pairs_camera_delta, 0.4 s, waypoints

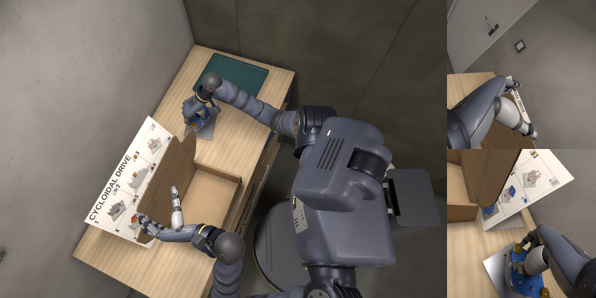R -114 -116 1259, 11 40 91, -94 33 -4, 20, tips 15 23 124, 15 74 126, 6 43 74, -10 40 66, -21 39 59. L -171 142 781, -50 -74 44, 78 -61 -13, 96, tips 15 12 123, 21 -106 124, 4 -106 125, -13 -107 122, -28 -104 102. Base. Camera 1198, -11 -39 -91

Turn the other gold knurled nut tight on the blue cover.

R: position x=-6 y=-12 z=+6 rotation rx=+0.6 ry=-0.2 rz=-0.5 grip=-7 thumb thumb_x=+1 thumb_y=+1 thumb_z=+0 index index_x=+1 index_y=-12 index_z=-2 middle middle_x=+0 middle_y=+0 middle_z=+0 ring ring_x=+0 ring_y=+0 ring_z=+0 little little_x=+1 little_y=+0 little_z=+0 | L: position x=+1 y=-1 z=+0 rotation rx=+0.1 ry=+0.0 rz=-0.6 | base forward=+0 left=+0 turn_left=+0.0
